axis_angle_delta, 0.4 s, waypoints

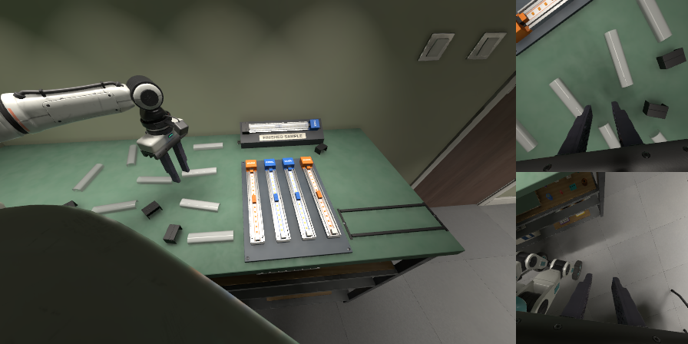R 259 -400 153, 0 0 -100, 8 -100 0, 38. L 368 462 69, 0 -1 -100, -98 -18 0, 38. Base. Head 30 46. Camera 140 40 498, 60 35 -72, 50 -87 0

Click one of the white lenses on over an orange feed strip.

right position: 0.0 0.0 0.0
left position: -3.5 10.9 -1.7; rotation: 0.02 0.00 1.00 19.2
base: 0.0 0.0 0.0
